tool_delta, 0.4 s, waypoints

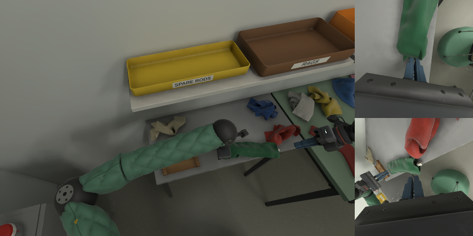R 477 648 261, -64 77 4, 76 64 -12, 4. L 174 706 259, 16 99 4, 4 3 -100, 4. Base. Camera 748, -2 85 52, 100 3 0

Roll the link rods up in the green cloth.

R501502500502499531503 L498501512500498500503 B500500500
